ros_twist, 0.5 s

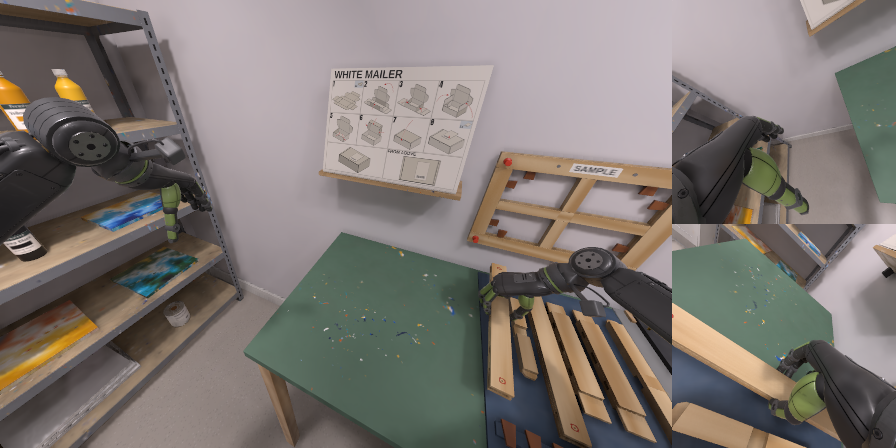R 499 -403 78, 0 -1 -100, 47 89 -1, 35, tips 15 18 124, 24 67 126, 7 67 125, -9 40 59, -21 40 53. L 502 329 338, 1 0 -100, -100 0 -1, 96, tips 15 12 123, 21 -106 124, 4 -106 125, -13 -107 122, -28 -104 102. Base. Camera 112 3 588, 84 4 -54, 5 -100 0

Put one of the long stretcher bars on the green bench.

right_twist: {linear: {x: -0.063, y: 0.153, z: 0.012}, angular: {x: 0.00, y: -0.02, z: -0.59}}
right_gripper: {position: 0.020}
right_thumb: {thumb_x: 0.000, thumb_y: 0.000, thumb_z: 0.000}
right_index: {index_x: 0.000, index_y: 0.000, index_z: 0.000}
right_middle: {middle_x: 0.000, middle_y: 0.000, middle_z: 0.000}
right_ring: {ring_x: -0.002, ring_y: 0.003, ring_z: -0.004}
right_little: {little_x: -0.001, little_y: 0.002, little_z: -0.002}
left_twist: {linear: {x: -0.001, y: 0.000, z: 0.000}, angular: {x: 0.00, y: 0.00, z: 0.00}}
left_gripper: {position: 0.096}
left_thumb: {thumb_x: 0.000, thumb_y: 0.000, thumb_z: 0.000}
left_index: {index_x: 0.000, index_y: 0.000, index_z: 0.000}
left_middle: {middle_x: 0.000, middle_y: 0.000, middle_z: 0.000}
left_ring: {ring_x: 0.000, ring_y: 0.000, ring_z: 0.000}
left_little: {little_x: 0.000, little_y: 0.000, little_z: 0.000}
cmd_vel: {linear: {x: 0.000, y: 0.000}, angular: {z: 0.000}}
